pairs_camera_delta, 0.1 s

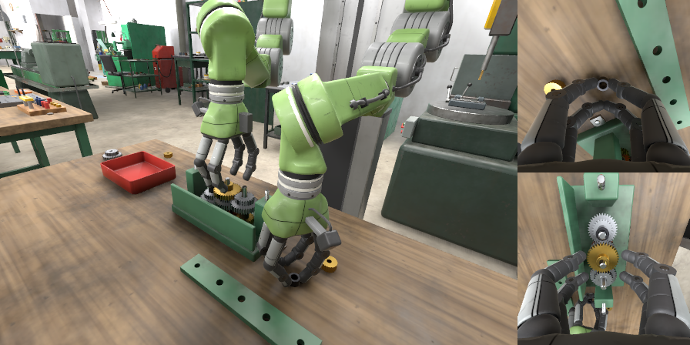R -60 9 505, -3 90 44, 61 -33 72, 50, tips 18 -33 147, 18 34 147, -18 33 146, -18 -32 146. L 50 157 416, -3 90 44, -94 12 -31, 12, tips 18 13 146, 18 -16 147, -18 -5 143, -18 6 143. Base. Camera 1176, 3 -90 -44

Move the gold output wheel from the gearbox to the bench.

R: position x=-2 y=+17 z=+8 rotation rx=-0.3 ry=+0.6 rz=+0.1 grip=+1 thumb thumb_x=+0 thumb_y=+0 thumb_z=-1 index index_x=+0 index_y=+0 index_z=-1 middle middle_x=+0 middle_y=+0 middle_z=+0 ring ring_x=+0 ring_y=+0 ring_z=+0 | L: position x=-1 y=+0 z=+0 rotation rx=+0.0 ry=+0.1 rz=+0.0 grip=-12 thumb thumb_x=+0 thumb_y=-16 thumb_z=-8 index index_x=+0 index_y=+26 index_z=-12 middle middle_x=+0 middle_y=+16 middle_z=-9 ring ring_x=+0 ring_y=-15 ring_z=-8
